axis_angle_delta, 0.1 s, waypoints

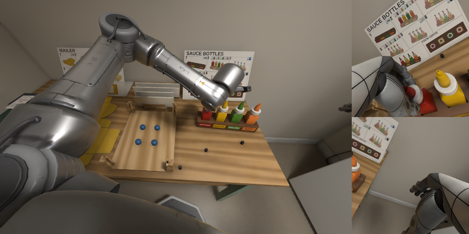R 538 -439 247, 0 0 -100, 100 0 0, 104, tips 9 -10 133, 25 112 135, 6 113 135, -11 113 131. L 592 12 134, 0 0 -100, -91 -41 0, 37, tips 14 -22 134, 26 -75 136, 7 -75 136, -11 -44 71. Base. Camera 129 23 533, 62 22 -75, 33 -94 0

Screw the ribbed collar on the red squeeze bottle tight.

right position: 0.0 0.0 0.0; rotation: -0.63 -0.78 0.07 0.1; middle: 0.0 0.0 0.0
left position: 0.0 -0.1 -0.1; rotation: 0.01 0.01 -1.00 7.5; gripper: 2.0; thumb: 0.2 -2.0 -0.4; index: -0.1 0.8 -0.2; middle: -0.1 0.8 -0.3; ring: 0.0 0.0 -0.3
base: 0.0 -0.1 0.0
